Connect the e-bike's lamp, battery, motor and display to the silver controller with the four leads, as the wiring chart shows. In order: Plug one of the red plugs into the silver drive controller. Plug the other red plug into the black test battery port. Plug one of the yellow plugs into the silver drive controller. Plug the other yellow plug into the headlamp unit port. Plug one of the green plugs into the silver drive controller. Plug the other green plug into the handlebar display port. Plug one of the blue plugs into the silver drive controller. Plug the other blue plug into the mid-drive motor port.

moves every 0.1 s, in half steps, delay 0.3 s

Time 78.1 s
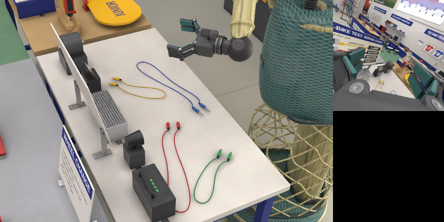C542 R512725592409508540536473589112e582649665

hold
Re485506507
Re461514517
Re445520522
Re441524523
Re443528522
Re455524518
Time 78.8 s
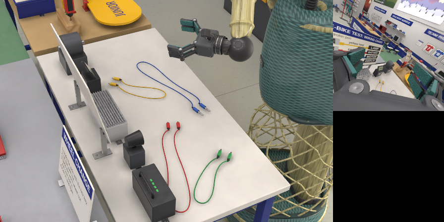C542 R512725592409509540536473589112e575652668

hold
hold
hold
B500500502
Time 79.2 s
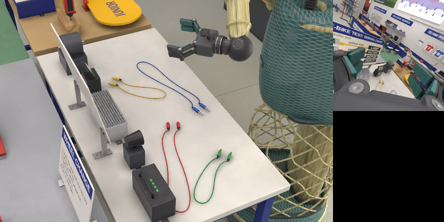C542 R512725592409509540536473589112e567656671

B500500512
B500500530
R501500496 B500500546
B500500553
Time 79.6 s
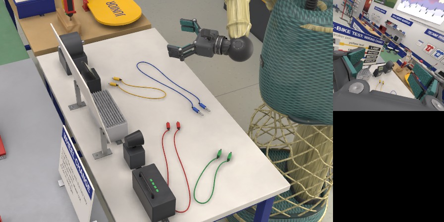C542 R512725590408509539535473590112e566656670

R502500498 B500500550
B500500538
B500500520
hold
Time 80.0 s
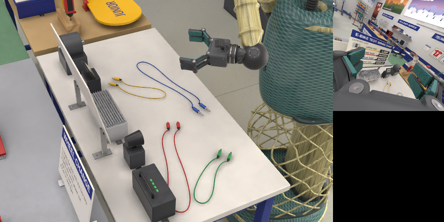C542 R521725572404508527524473593112e565656660

R497500505
hold
R500500500
hold
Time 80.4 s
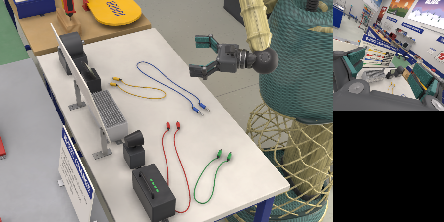C542 R526725566403508522519473594112e564656654

hold
hold
R498510502502500498500e506496499
R495522507503498493500e515490501
R489548515502490481500e498492521
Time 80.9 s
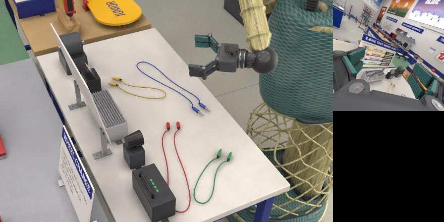C542 R526725566403508522519473594112e564656654

R482572522504480469500e459506549
R477584527505470458500
R475586528504464452500
R477580525502458453500
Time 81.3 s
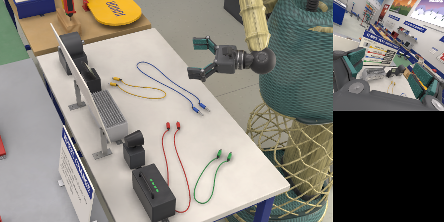C542 R524733568403517517511470595112e562655658

R480576523503454456488
R482574522506450460500
R482574520508448461467
R481576518515448462500
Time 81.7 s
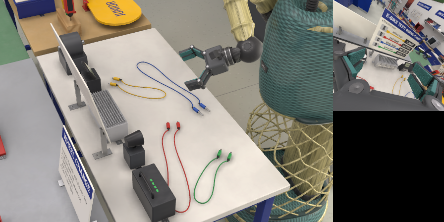C542 R520749573410544496480467592112e546661675

R483578518521448465460
R484580514530450467474
R484580514536452468473
R486580511540454469500e453564510
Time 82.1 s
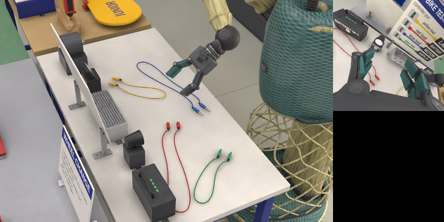C542 R515767577436571470436473571071e525678703

R486580511540456469500
R486584513540458469500
R490584512541458471500
R493586514535462472500
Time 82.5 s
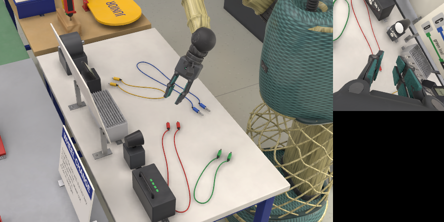C542 R513782580462588473413475541035e518687707

R491584514527466474500
R490572512518474480500
R496554509511484485500
R499532504505492493500
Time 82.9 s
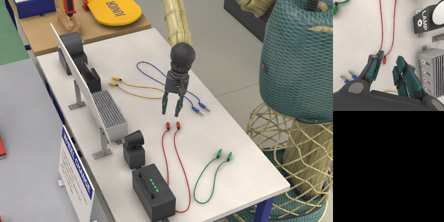C542 R511800583488599493401488507035e509702700

R500516500
hold
hold
hold
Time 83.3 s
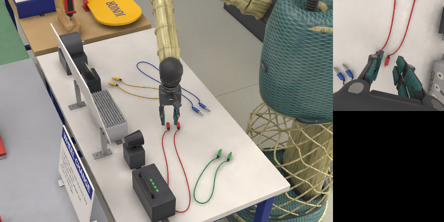C542 R509813585500600502400500492035e504713697

hold
R496512501
R492524502
R493534504502500500500
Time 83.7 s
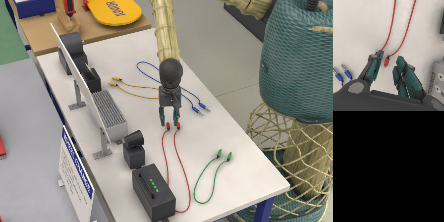C542 R509813585500600501400500492035e504713697

R493536504
R496536503
R499530504
R501522504
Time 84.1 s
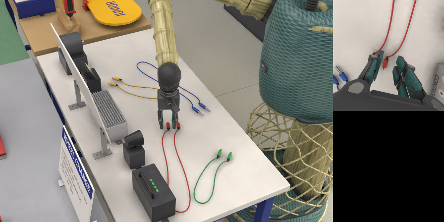C542 R508819585500600502400500492035e503715696

R500512502500500500490
R504506501
R508504500500500500488
R508502500
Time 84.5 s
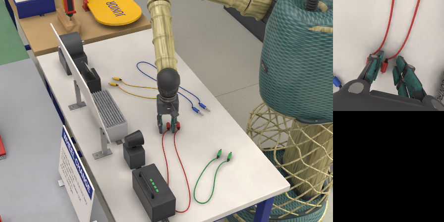C542 R508825586500600502400500492031e502719695

R506500501
hold
hold
R502500500500500500481
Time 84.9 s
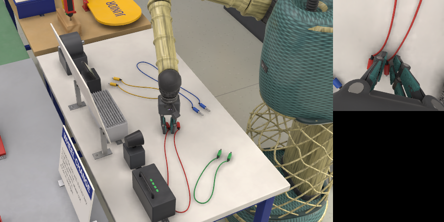C542 R509825586500600502400500492019e502719695

hold
hold
R500498500
hold
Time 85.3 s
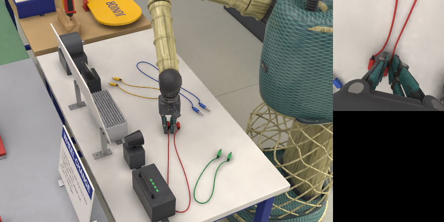C542 R509826586500600502400500492012e502719695

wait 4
R500490500
R500476500498496502500
R502450502495484503500
R503430505491466506500
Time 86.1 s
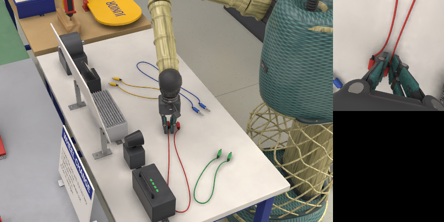C542 R509825586500600502400501492012e502719695

R495426515488448513500
R487438527488436519500e508488576
R477460536486430519500e506504587
R467480540486428519500e505516593
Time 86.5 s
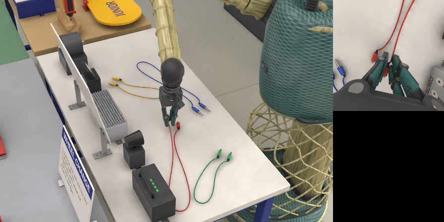C542 R509814587496600497403496475012e504714700

R464492540485428517500e504532597
R464500540485430515500e504544597
R460506541484430512500e505560599
R459510537481432508500
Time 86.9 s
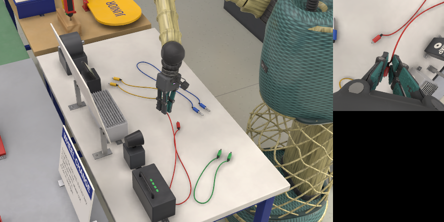C542 R504806594488598481431478431012e505714718

R456514532478436505500
R457518528476438501500
R456522522473442500500
R452528516469444500500
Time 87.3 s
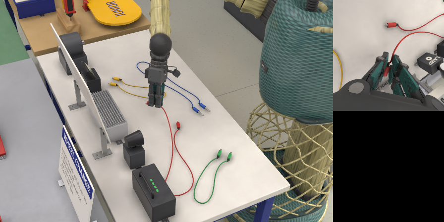C542 R495808603495593464474464410012e506726739

R450532506468448503500
R449534499468454505500
R451530492475466505500
R457524489482476504500
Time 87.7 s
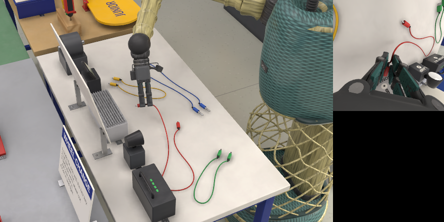C542 R485812607515584447512446417012e506746752

R471514490491488504500
R486506491496496503500
R495502495
R500500498
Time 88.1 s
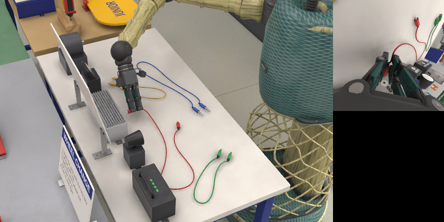C542 R474819605527574438531433433012e505764751

hold
hold
hold
hold
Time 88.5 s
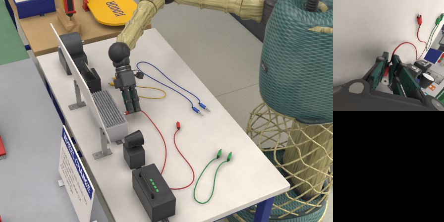C542 R474819604526574438532433433012e505765751

R502500498
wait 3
R500498498
R499498494
R496498491
R496498489
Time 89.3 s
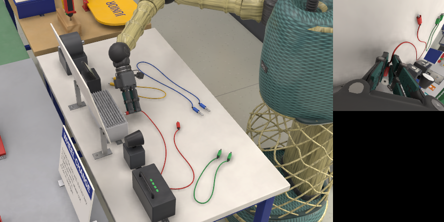C542 R474819604526574438532433433012e505765751

R494498491
R494498493
R494498493
R494498493
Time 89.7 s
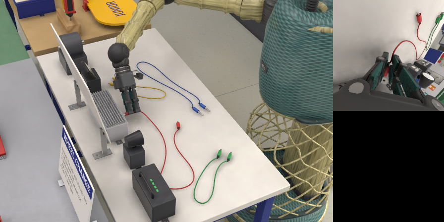C542 R473818602527574438532433433012e504765748

R493498495
R493500495
R493500495
R493500495
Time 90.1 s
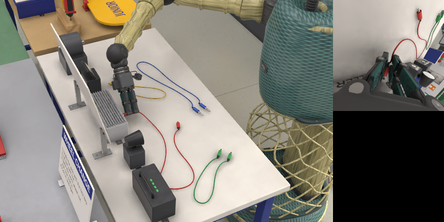C542 R472818601527574438532433433012e504765747

R491498496
R491498496
R489498496498500502500
R487498497498500502500
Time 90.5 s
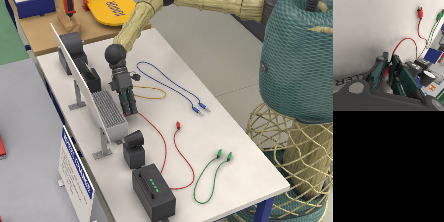C542 R471818600527574438532433433012e503765746

R487498495
R484498493
R484498493
hold
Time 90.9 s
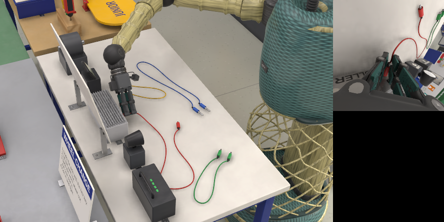C542 R470818600528574439532433433012e503765744

hold
R493498497
R496498499
R500498502
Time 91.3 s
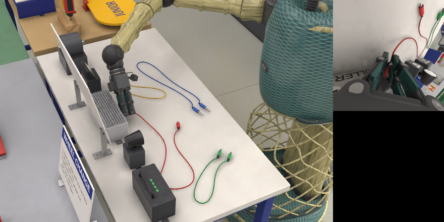C542 R469818599528574439532433433012e502765744

R503498504
hold
hold
R502498500
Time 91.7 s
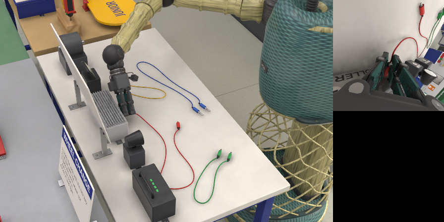C542 R469818599527574438532433433012e503765744

hold
hold
hold
R500500500
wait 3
R502498500500500500516
hold
R502498502
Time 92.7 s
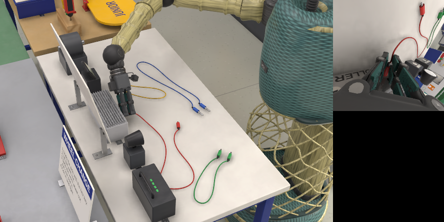C542 R469818599527574438532433434012e503765745

hold
hold
hold
hold
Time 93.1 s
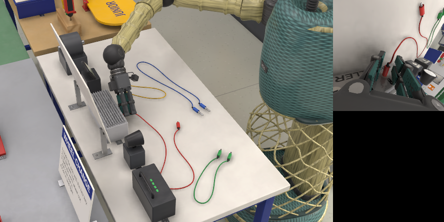C542 R469818600527574438532433434028e503765745

hold
R502492508
R507484515
R530470526504504499500
R556462531509512496500
R571462518520526496500
R573474497530540496500
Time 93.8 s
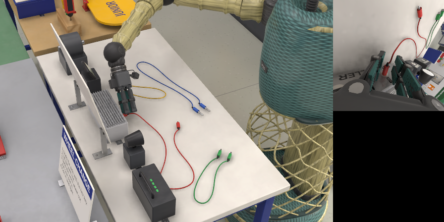C542 R470816602526574438532433433028e503764747

R566482482532550495500
R557488478530552498500
R552490477528554498500
R548490476526558497504
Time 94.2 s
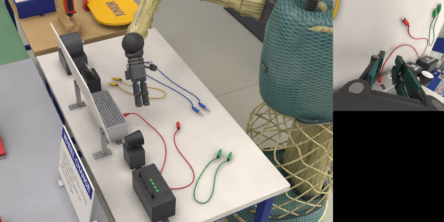C542 R484809604515583446513444418028e506750752

R548492474526562497500
R547494472523566495500
R547496470521570492503
R548496467518574486500e501444406
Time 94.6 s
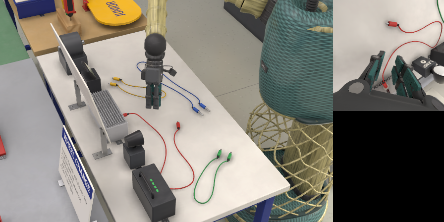C542 R497807599494593464470464411032e506724737

R548498467517576482500e501458406
R546502468514576481500
R548508467514574479500
R549514469514570479500
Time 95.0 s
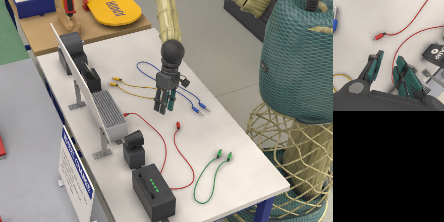C542 R507807593488598483426480436035e506711717

R543522472513560483500
R533532481512544489500
R520532488507528494500
R509522496504512497500
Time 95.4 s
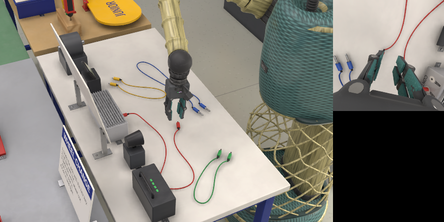C542 R516809587496600497403496476035e507707703

R504508499
R500502500500500500500
hold
hold
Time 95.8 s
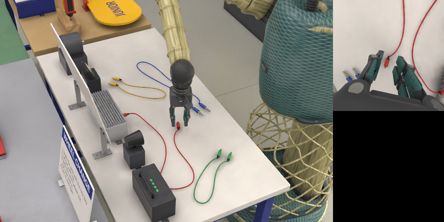C542 R519814585500600502400500493035e507708694

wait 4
R500500502
hold
hold
hold
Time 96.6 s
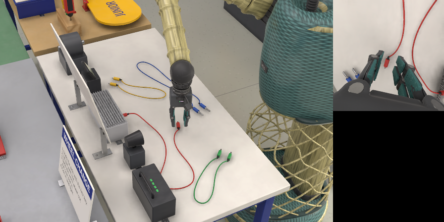C542 R519815585500600502400500493035e507708694

R500510500
R498522500
R496530501
R496534503500502500500
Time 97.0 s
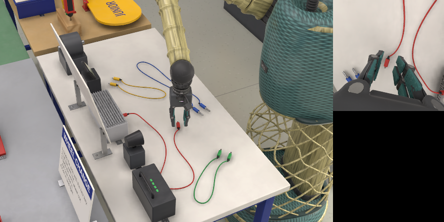C542 R519815586500600502400500493035e507708694

R498532502
R500526502
R500518500
R500514500500500500489
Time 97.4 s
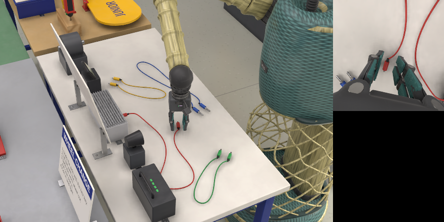C542 R519822586500600502400500494035e506711693

R502508502
R504504501
hold
hold
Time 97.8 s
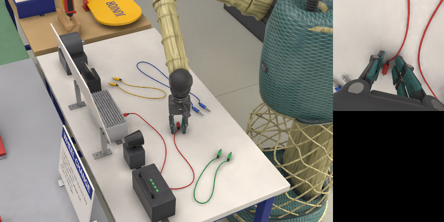C542 R519825586500600502400500494025e505713692

R500500500500500500494
R502500500
R502500500500500500481
hold
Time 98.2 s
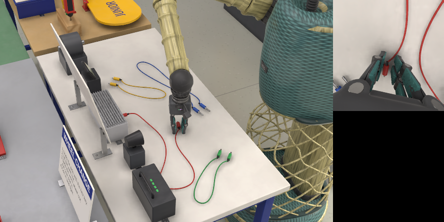C542 R519825586500600502400500494021e505713692

hold
hold
hold
hold
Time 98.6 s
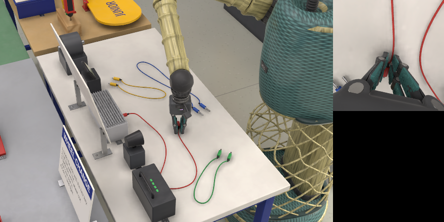C542 R519825586500600502400500494012e505713692

R500490500
R502476500498498500500
R504448491494490501500
R508426480488480502500
R514424452481466506500
R522440428471454510500
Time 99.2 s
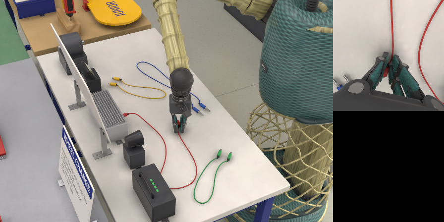C542 R519823586500600501400500493012e505712693

R523460417467448517500
R524476419466444522500
R524488421466440524500
R522494422467440525500
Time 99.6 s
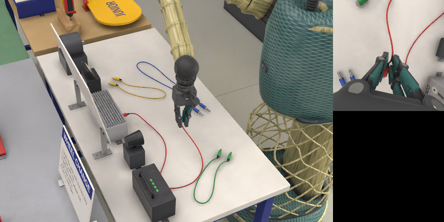C542 R522809577497599487405493471012e507708696

R518500423469438527500
R518504423471436529500
R514508421477436527500
R512512420481436525500
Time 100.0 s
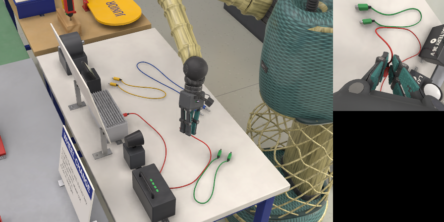C542 R527805560492592461428468439012e505712693

R505514419484436520500e484566463
R500516420487440515500e482580461
R493522420488444513500e483594457
R487528419486446513500
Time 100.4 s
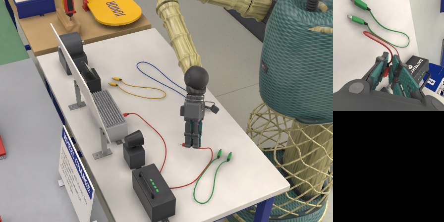C542 R531806543499583444470446421012e503721686

R474536424486452511500
R457540433488460509500
R452538449489472506500
R454532467491484506500
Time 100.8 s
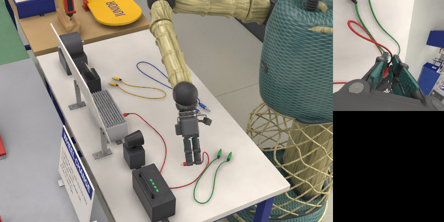C542 R529811524519577439515437424012e499746674

R468518482495494505500
R482508492
R493502495
R498502498500500500500
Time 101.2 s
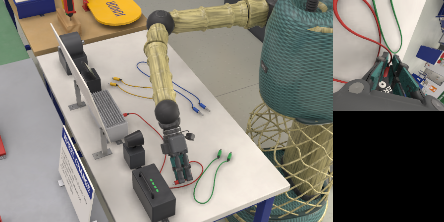C542 R521818514527574439531433432012e499761669

hold
hold
hold
R500498498
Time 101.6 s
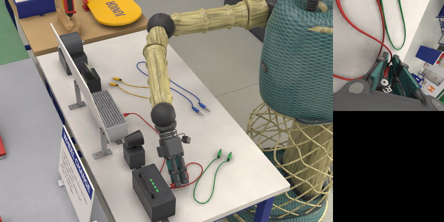C542 R519819513527574438532433433012e500762668

R497496495
R496496493
R496496493
R494496493
R494498493500500502500
